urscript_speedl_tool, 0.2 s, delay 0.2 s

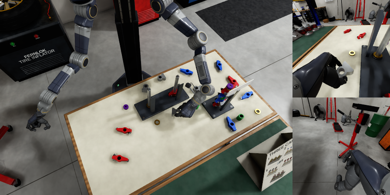R -634 1003 356, 7 88 -47, -99 0 -13, 28, tips 16 17 107, 16 77 108, 6 43 74, -10 40 66, -21 39 59. L 175 1043 487, -42 88 21, 45 0 89, 18, tips 15 -24 124, 15 -69 125, 7 -44 64, -10 -41 57, -22 -40 52. Base. Camera 1094, -2 87 50, 100 2 0

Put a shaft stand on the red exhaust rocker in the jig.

speedl(in_tool([0.000, 0.000, 0.000, 0.00, 0.00, 0.00]), a=5) # right
rq_move(181) # right
set_thumb([0.000, 0.000, 0.000]) # right
set_index([0.000, 0.000, 0.000]) # right
set_middle([0.000, 0.000, 0.000]) # right
set_ring([0.000, 0.000, 0.000]) # right
set_little([0.000, 0.000, 0.000]) # right
speedl(in_tool([0.099, -0.042, -0.054, 0.17, 0.04, -0.31]), a=5) # left
rq_move(246) # left
set_thumb([0.000, 0.000, 0.000]) # left
set_index([0.000, 0.000, 0.000]) # left
set_middle([0.000, -0.005, -0.003]) # left
set_ring([0.001, -0.005, -0.005]) # left
set_little([0.000, 0.000, 0.000]) # left
set_base([0.000, 0.000, 0.00])
